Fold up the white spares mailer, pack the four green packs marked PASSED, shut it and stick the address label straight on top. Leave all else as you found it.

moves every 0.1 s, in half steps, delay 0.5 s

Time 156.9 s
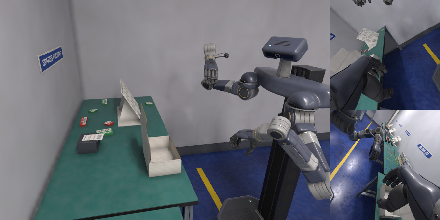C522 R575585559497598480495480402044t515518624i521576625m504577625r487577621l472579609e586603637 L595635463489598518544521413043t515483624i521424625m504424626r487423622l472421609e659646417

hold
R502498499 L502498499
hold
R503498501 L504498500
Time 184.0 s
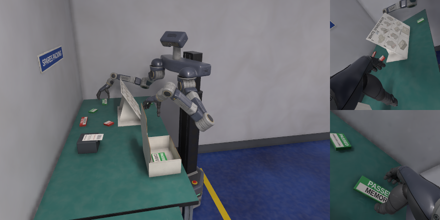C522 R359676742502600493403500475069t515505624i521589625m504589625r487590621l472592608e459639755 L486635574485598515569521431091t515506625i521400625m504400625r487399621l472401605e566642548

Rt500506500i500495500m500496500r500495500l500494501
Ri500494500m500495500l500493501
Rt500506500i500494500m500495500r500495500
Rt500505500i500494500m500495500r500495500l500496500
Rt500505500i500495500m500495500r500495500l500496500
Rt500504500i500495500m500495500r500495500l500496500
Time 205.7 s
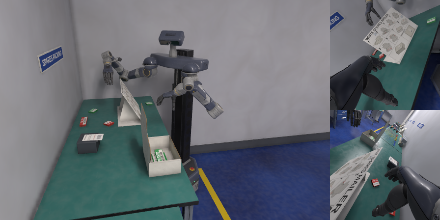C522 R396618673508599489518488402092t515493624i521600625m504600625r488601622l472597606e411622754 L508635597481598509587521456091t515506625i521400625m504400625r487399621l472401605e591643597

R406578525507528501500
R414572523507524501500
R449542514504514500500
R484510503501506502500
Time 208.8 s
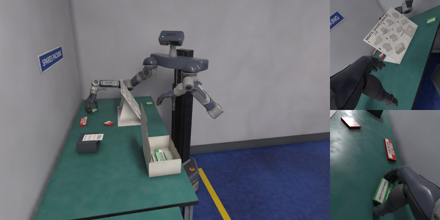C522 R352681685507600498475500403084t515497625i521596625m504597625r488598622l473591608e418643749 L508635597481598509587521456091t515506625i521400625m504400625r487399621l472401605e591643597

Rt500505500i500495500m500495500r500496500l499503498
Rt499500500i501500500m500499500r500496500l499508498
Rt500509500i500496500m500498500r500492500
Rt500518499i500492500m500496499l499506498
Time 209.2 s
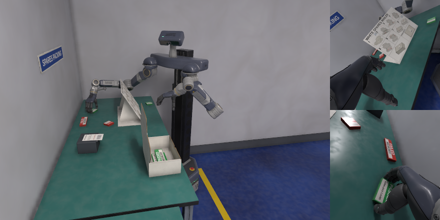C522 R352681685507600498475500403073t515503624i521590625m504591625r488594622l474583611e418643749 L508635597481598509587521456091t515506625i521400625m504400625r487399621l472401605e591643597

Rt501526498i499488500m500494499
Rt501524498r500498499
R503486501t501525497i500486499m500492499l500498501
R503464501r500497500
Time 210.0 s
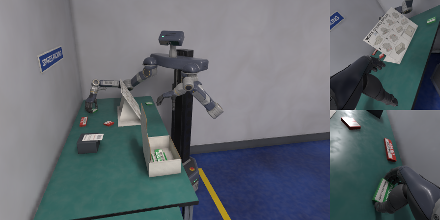C522 R352681685507600498475500403064t516508624i520587626m504587625r488587622l472589609e418643749 L508635597481598509587521456091t515506625i521400625m504400625r487399621l472401605e591643597

R503414501
R502460499
hold
hold
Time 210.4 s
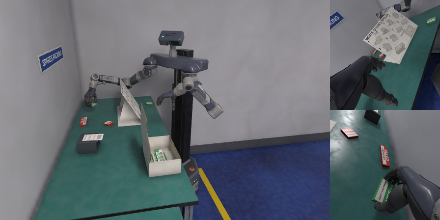C522 R352665685507600498475500403064t516508624i521586625m504587625r487587622l472588610e416638750 L508635597481598509587521456091t515506625i521400625m504400625r487399621l472401605e591643597

R503498501t499524497
R511492500500498500500
R542466492498488501500
R579436480494478501500
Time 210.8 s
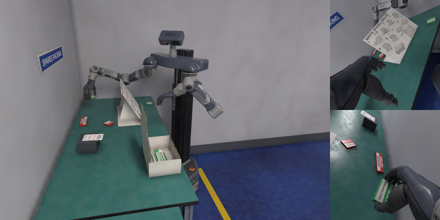C522 R352651685507600498475500403064t516508624i521586625m504587625r487586622l472588610e412629751 L508635597481598509587521456091t515506625i521400625m504400625r487399621l472401605e591643597

R597422476492474501500e505492515
R599422475492474501500e500486511
R597422476494474501500e495484504
R599422475493472499500e490480498
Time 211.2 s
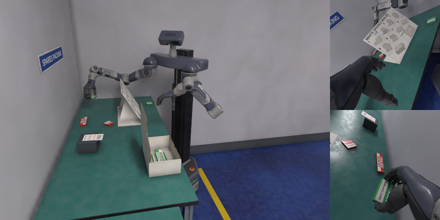C522 R354650685507600498477500403064t515507624i521586625m503587625r487587622l472588610e412629751 L508635597481598509587521456091t515506625i521400625m504400625r487399621l472401605e591643597

R599422475491472500500e488478492
R598422474491472500500e483474488
R599422475494472501500
R599422475494474501500
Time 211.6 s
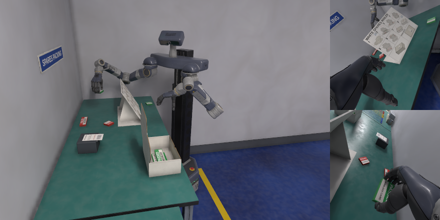C522 R374633679506600494496494400064t515507624i521586625m503587625r487587622l472588610e413628754 L508635597481598509587521456091t515506625i521400625m504400625r487399621l472401605e591643597

R599422475493474499500
R596422474491472500500e474454468
R597422476491472500500e475444465
R597422476493474499500e476444461
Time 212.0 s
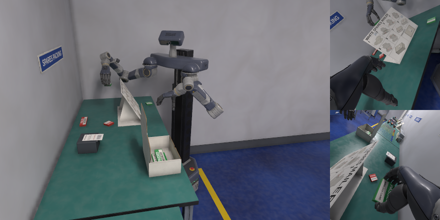C522 R395617674507599490517489402064t515507624i521586625m503587625r487587622l472588610e411623753 L508636597481598509587521456091t515506625i521400625m504400625r487399621l472401605e591643597

R597424476493474499500e478440455
R590428477493474499500
R555456486496484500500
R518486496
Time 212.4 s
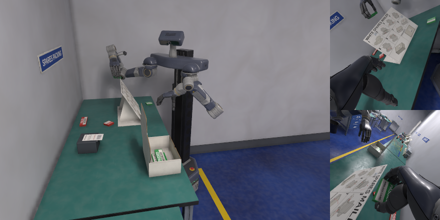C522 R416600668508599486536484408064t515507624i521586625m503587625r487587622l472588610e405614747 L508635597481598509587521456091t515506625i521400625m504400625r487399621l472401605e591643597

R502498504
hold
hold
hold
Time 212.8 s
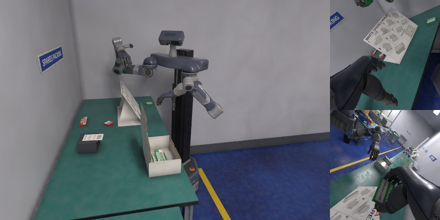C522 R436584663511598483553480418064t515507624i521586625m503587625r487587622l472588610e401601738 L508635597481598509587521456091t515506625i521400625m504400625r487399621l472401605e591643597

R501500502
R501502502
hold
hold
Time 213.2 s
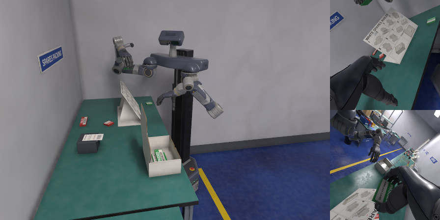C522 R436584663511598483553480418064t515507624i521586625m503587625r487587622l472588610e400599736 L508635597481598509587521456091t515506625i521400625m504400625r487399621l472401605e591643597

hold
B500502500
B501506498
R503498501 B501513496
B502521495
B503528494
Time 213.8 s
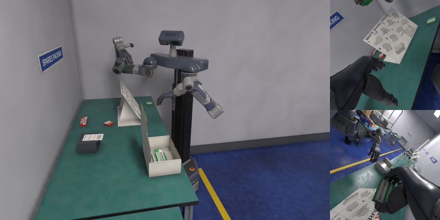C522 R436584663511598483553480418064t515507624i521586625m503587625r487587622l472588610e400599736 L508635597481598509587521456091t515506625i521400625m504400625r487399621l472401605e591643597

B504534492
B504540490
B505546489
B506551488
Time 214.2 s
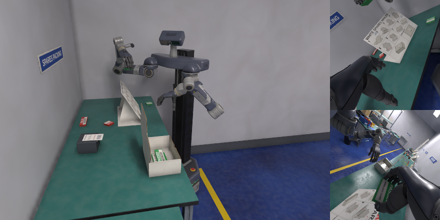C522 R438584661511598483552479417064t515507624i521586625m503587625r487587622l472588610e402599735 L509635595482598509587521455091t515506625i521400625m504400625r487399621l472401605e593643595

B506555486
B507559485
B507563484
B507567484
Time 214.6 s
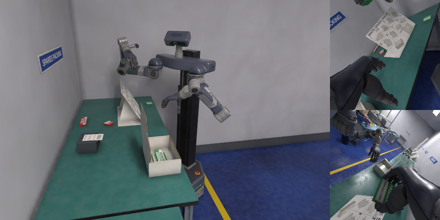C522 R448584651511598482550479416064t515507624i521586625m503587625r487587622l472588610e413599727 L518635583482598510586521453091t515506625i521400625m504400625r487399621l472401605e600643582

B508569483
B508570483
B508571483
B508571483
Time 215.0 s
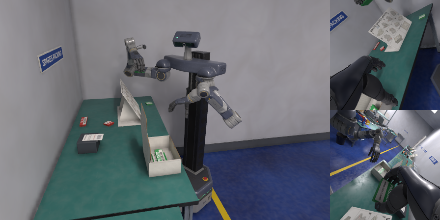C522 R463584636510598482547479414064t515507624i521586625m503587625r487587622l472588610e430599714 L529635564482598511584521449091t515506625i521400625m504400625r487399621l472401605e611643561

B509570482
B508569483
B507567484
B507565484
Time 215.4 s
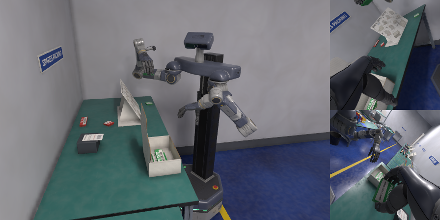C522 R480584616509598482542480412064t515507624i521586625m503587625r487587622l472588610e451599696 L543636541483598512581521445091t515506625i521400625m504400625r487399621l472401605e624643534

B507561485
B507557486
B506553487
B505548488
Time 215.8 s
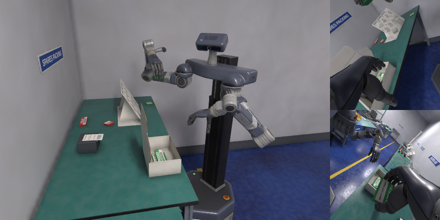C522 R496584594508598481537480410064t515507624i521586625m503587625r487587622l472588610e472599676 L555636516483598513578521441091t515506625i521400625m504400625r487399621l472401605e636643506

B504542490
B504536491
B503530493
B503523494
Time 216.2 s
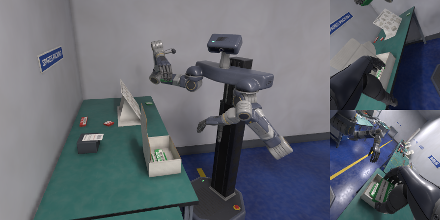C522 R509584576507598481533480408064t515507624i521586625m503587625r487587622l472588610e489599658 L565636495484598513575521437091t515506625i521400625m504400625r487399621l472401605e645643480

B502516496
B501509498
hold
Ri499486499m501492499r501496500
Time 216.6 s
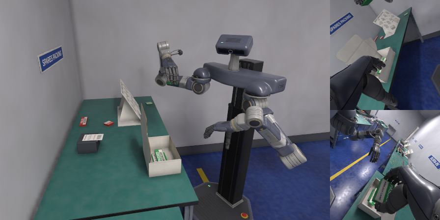C522 R518584563506598481531480407064t515507624i521586625m503587625r487587622l472588610e500599645 L570636481484598514573521435091t515506625i521400625m504400625r487399621l472401605e650643462

hold
hold
hold
R493536466503526497500
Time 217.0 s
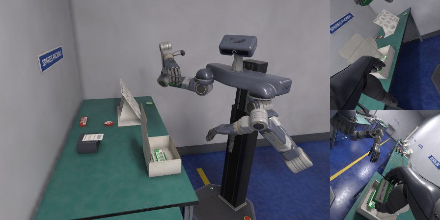C522 R520584558506598481530480407064t515507624i521586625m503587625r487587622l472588610e505599639 L572636475484598514572521434091t515506625i521400625m504400625r487399621l472401605e652643455

R484572435505552496500
R480584426506560495500e508496512
R479584424506560493500e503478503
R478586422504562494500e496468491
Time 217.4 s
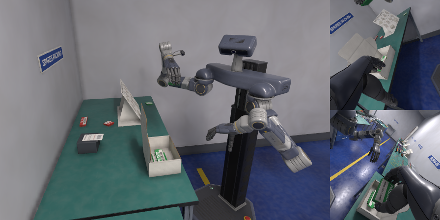C522 R520584559506598481530480407064t515507624i520586625m504586625r488586622l472588610e505599639 L572635476484598514572521434091t515506625i521400625m504400625r487399621l472401605e652643455

R481586423505562496500e484458470
R481584423505560496500e468470438
R480584421505562496500e459474409
R480586421504562494500e463470394
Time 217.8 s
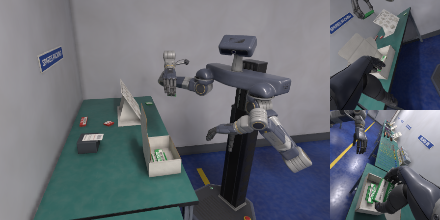C522 R516599546504599484494484402064t515507624i520586625m504586625r488586622l472588610e506600641 L572635476484598514572521434091t515506625i521400625m504400625r487399621l472401605e652643455

R478584422505562496500
R478582422505562496500
R478584422505562496500
R477588425505560496500
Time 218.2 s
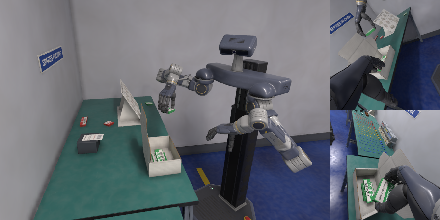C522 R511618529502599487451490414064t515507624i520586625m504586625r488586622l472588610e502592633 L572635476484598514572521434091t515506625i521400625m504400625r487399621l472401605e652643455

R480590432505556498500e509532373
R488592453504540498500e512538409
R494594476500522500500e506548451
R497590493e503552477
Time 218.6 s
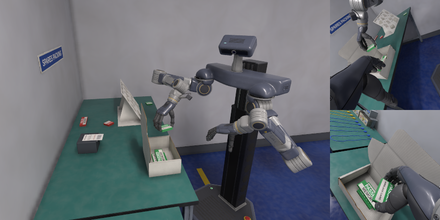C522 R506636511502600491417496445064t515507624i520586625m504586625r488586622l472588610e495588607 L572635476484598514572521434091t515506625i521400625m504400625r487399621l472401605e652643455

R499582503e503542488
R501560502t501524497
R500534500
R501516502
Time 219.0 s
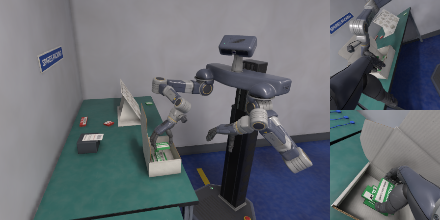C522 R503657499502600494403500476064t515507624i520586625m504586625r488586622l472588610e496595582 L572636475484598514572521434091t515506625i521400625m504400625r487399621l472401605e652643455

hold
hold
hold
hold
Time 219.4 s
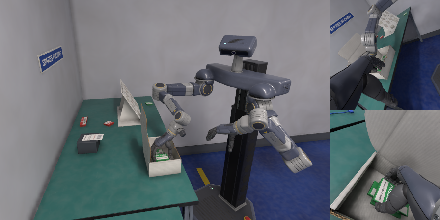C522 R502672498502600493403500478064t515507624i520586625m504586625r488586622l472588610e497604578 L572636476484598514572521434091t515506625i521400625m504400625r487399621l472401605e652643454

R502500504
Rt500512500i500493500m500496500r500498500
Rt500499500i500499500m500499500r500499500l500501500
Rt500498500i500502500m500502500r500502500
Rt500498500i500503500m500503500r500503500l500503499
Rt500498500i500504500m500504500r500505500l500504499
Rt500493500i500507500m500508500r500508500l500507497
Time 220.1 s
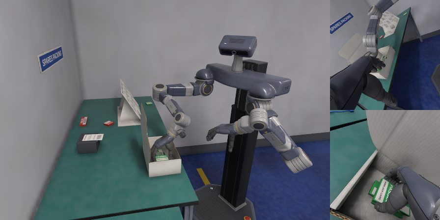C522 R502673498501600493403500478064t516507624i520586625m504586625r488586622l472588610e497605578 L572636476484598514572521434091t515506625i521400625m504400625r487399621l472401605e652643454

Rt499493500i500507500r500507500l500506498
Rt499495500
hold
hold
Rt500501500
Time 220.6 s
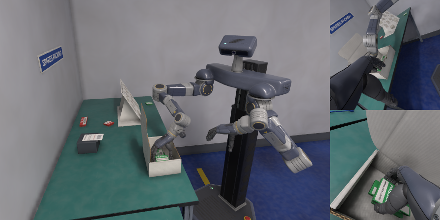C522 R502674498502600493402500478070t516504624i520589625m504589625r488589622l472591609e497605578 L572636476484598514572521434091t515506625i521400625m504400625r487399621l472401605e652643454

hold
hold
hold
hold
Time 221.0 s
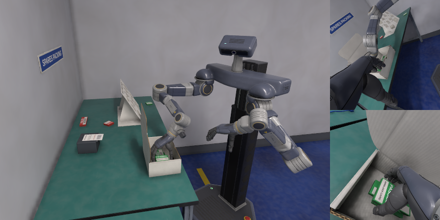C522 R502674498502600493402500478084t515497624i520596625m504596625r488596622l472597606e497606578 L572636476484598514572521434091t515506625i521400625m504400625r487399621l472401605e652643454

R500498504
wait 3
R503464503
R506426504e501462502
R515398504e502446499
R524392513500496500500e501442508
R522422543499474503500
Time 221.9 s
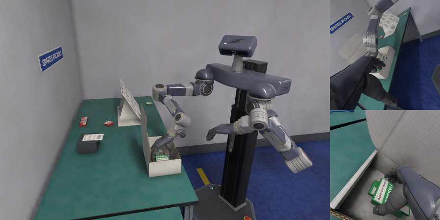C522 R502673498502600493402500478083t515498624i520596625m504596625r488596622l472597606e497605579 L572636476484598514572521434091t515506625i521400625m504400625r487399621l472401605e652643454

R514460575496450506500
R511478592494440505500
R511480594494438505500e505500662
R512480591494438505500e527500668
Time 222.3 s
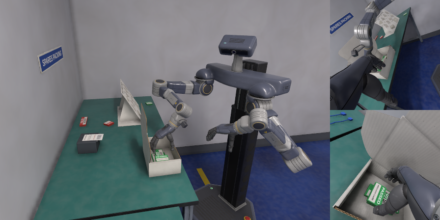C522 R505657499501600493403500478083t515498624i520596625m504596625r488596622l472597606e497598579 L572636476484598514572521434091t515506625i521400625m504400625r487399621l472401605e652643455

R513480588494438505500e550504669
R514480586494440505500
R513480586494440505500e586504643
R510482581495444504500e588506618
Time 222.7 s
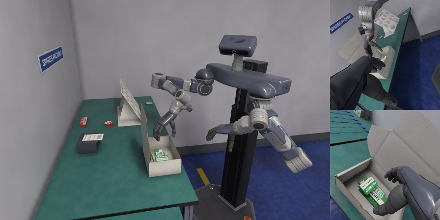C522 R508647514500600490417495444083t515498624i520596625m504596625r488596622l472597606e494593601 L572635476484598514572521434091t515506625i521400625m504400625r487399621l472401605e652643455

R509482573495450504500e579536594
R508482571494450505500e570594567
R508482580494444505500e564622546
R511480587495438504500
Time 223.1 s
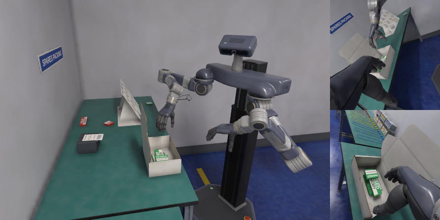C522 R510643533501599486451488414083t515498624i520596625m504596625r488596622l472597606e504593637 L572635476484598514572521434091t515506625i521400625m504400625r487399621l472401605e652643455

R513478588495436504500
R512482571495446502500
R506492537497472499500
R502498510
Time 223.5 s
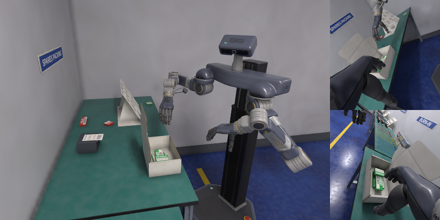C522 R512639550502598483489483402083t515498624i520596625m504596625r488596622l472597606e522602659 L572635476484598514572521434091t515506625i521400625m504400625r487399621l472401605e652643455

hold
hold
hold
hold
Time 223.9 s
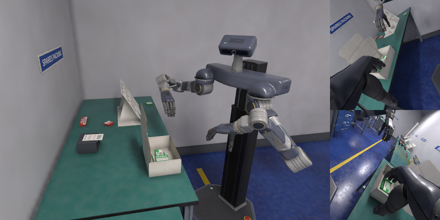C522 R514635566505598479529479407083t515498624i520596625m504596625r488596622l472597606e532619664 L572635476484598514572521434091t515506625i521400625m504400625r487399621l472401605e652643454

hold
R502502499
hold
hold
hold
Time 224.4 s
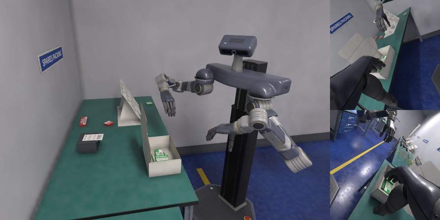C522 R514635566506598480530479407083t515498624i520596625m504596625r488596622l472597606e532619663 L572635476484598514572521434091t515506625i521400625m504400625r487399621l472401605e652643454

B498498499
B491492498
B480482496
B469473494
B462466492
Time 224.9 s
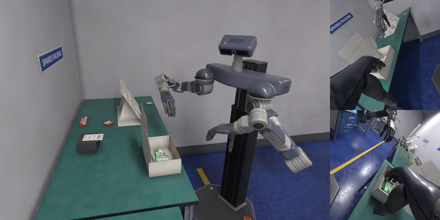C522 R514636566507598480530479407083t515498624i520596625m504596625r488596622l472597606e532620663 L572635476484598514572521434091t515506625i521400625m504400625r487399621l472401605e652643455

B457462491
B456462491
B459464491
B464468492
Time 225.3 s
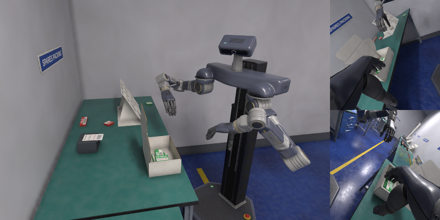C522 R516636573507598481529480406083t515498624i520596625m504596625r488596622l472597606e534620669 L573636482485598515572521434091t515506625i521400625m504400625r487399621l472401605e653643460

B472475494
B482484496
hold
hold
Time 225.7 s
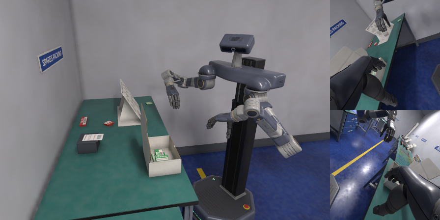C522 R524636602506598480526479406083t515498624i520596625m504596625r488596622l472597606e544620694 L578635509485598514570521432091t515506625i521400625m504400625r487399621l472401605e657643482

hold
hold
hold
hold
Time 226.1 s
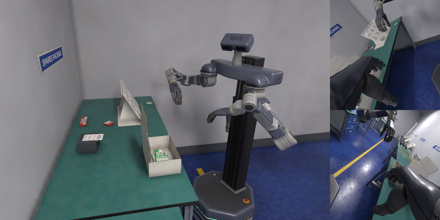C522 R528636618505598479525479405083t515498624i520596625m504596625r488596622l472597606e550620712 L581635525485598514569521430091t515506625i521400625m504400625r487399621l472401605e660643497

hold
hold
hold
R484500532511522491500t500504500i501498500m500499500r500498500l500498501
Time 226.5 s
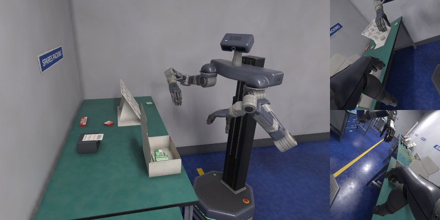C522 R528636615506598480525479405083t515498624i520596625m504596625r488596622l472597606e550620712 L580636522485598515569521431091t515506625i521400625m504400625r487399621l472401605e660643497

R466500566523544483500t500511501i500495501m500497500e536456526
R460500577528550479500t500504500i500498500m500498500e536444527
R459502575528550479500t500499500e528442518
R457502574530550478500e522446514
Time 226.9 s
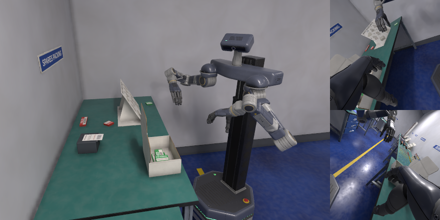C522 R528636616506598480525479405083t515498624i520596625m504596625r488596622l472597606e551620712 L581635523485598515569521431091t515506625i521400625m504400625r487399621l472401605e660643497

R458502576530550478500e516442510
R458502576529550481500e513444505
R458502576529550481500t500499500e507446501
R458504576529550481500e498446495
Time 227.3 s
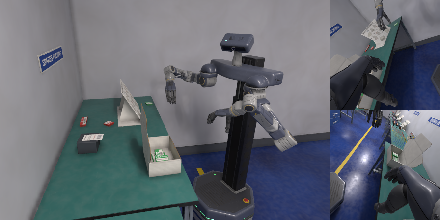C522 R521636629514599493493494400073t515505625i521593626m504594625r488594622l472595607e556612716 L581635523485598515569521431091t515506625i521400625m504400625r487399621l472401605e660643497

R458504576530550480500e491444491
R458504576529550481500e485450487
R458504578527552481500e485458487
R458508582525554487500e488466488
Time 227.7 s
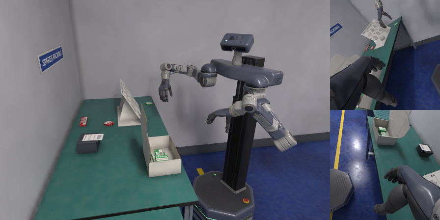C522 R511637647530595506457519412077t515501624i521594625m504594625r488594622l472595607e561600718 L581635523485598515569521431091t515506625i521400625m504400625r487399621l472401605e660643497

R456508583524554494500e491492495
R459512584521556502500e496512502
R463516583519558507500e509506505
R464518582517556514500e518496505
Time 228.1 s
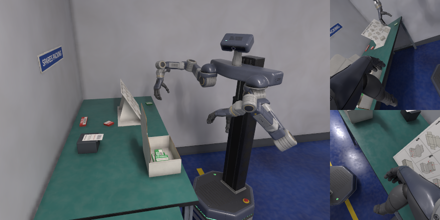C522 R502637664548587510433544440078t515500624i521594625m504594625r488594622l472595607e559589717 L581635523485598515569521431091t515506625i521400625m504400625r487399621l472401605e660643497

R465516579515556519500e523496507
R466518577514556522500e523498507
R466518577515554524500e520500506
R466520577515554524500e515502504
